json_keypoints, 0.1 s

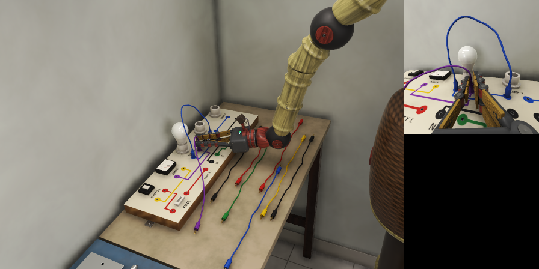R 761 4 73, 96 23 -16, 23 -97 1, 9. Base. Camera 145 1004 878, 43 -71 -55, -88 -46 -9
{"arm": {"points": [645.7, -23.4, 92.0, 757.6, 17.8, 72.5, 764.3, -10.4, 72.9]}, "base": [0.0, 0.0, 0.000]}

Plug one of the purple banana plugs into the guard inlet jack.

{"arm": {"points": [639.2, -22.9, 77.0, 750.4, 16.9, 51.9, 756.5, -9.3, 52.0]}, "base": [0.2, 0.0, 0.000]}
